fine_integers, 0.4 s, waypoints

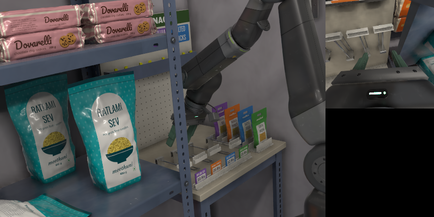R 512 188 114, 32 33 -89, -37 91 20, 70. Base. Camera -539 658 547, 89 -36 -27, -40 -91 -10
51156,18756,11392,-4700,26869,3877,6992,0,0,0

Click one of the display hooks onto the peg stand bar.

53191,21916,7241,-4092,26752,4384,3592,-13,-1,-4
